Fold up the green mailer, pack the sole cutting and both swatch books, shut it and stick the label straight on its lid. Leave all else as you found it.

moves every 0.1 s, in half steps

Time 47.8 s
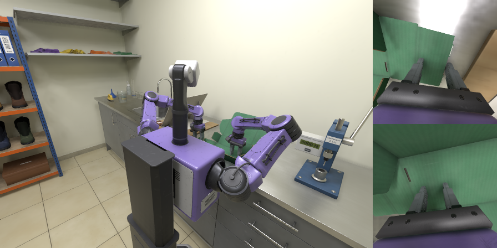C522 R579644474500600501428500569039e595563396 L525645524506600494428508569055e444565509

L511500490
L508492492499498502500
L508480492501498503500e503494497
L509464493506500507500
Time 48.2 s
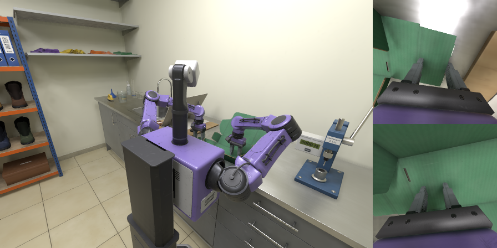C522 R579644474500600500428500569039e595563395 L526643524504600495427506569055e445564509

L510450491510500511500
L514442488517500516500
L518436484522500520500
L525434478523500523500
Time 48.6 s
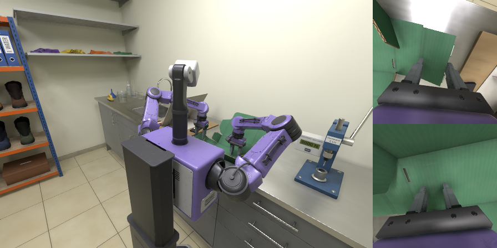C522 R579644474500600500428500569039e595563395 L527634522495600504428493569055e450558505

L531432474523500523500e566446452
L535434469521500522500e569452451
L538436467520500519500e567458451
L543440462
